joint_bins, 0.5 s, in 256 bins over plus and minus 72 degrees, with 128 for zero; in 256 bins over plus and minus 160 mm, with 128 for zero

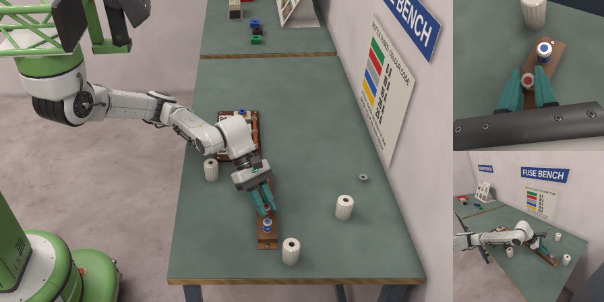R joints -64 56 96 129 125 64 -5, 812 -110 47, 36 -58 -73, -84 -54 0, 21. Torso joints 393. Base. Camera 722 -827 871, -1 76 -65, 100 -2 -4

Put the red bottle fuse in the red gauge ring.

129 134 120 133 122 133 121 29 128 128 128 128
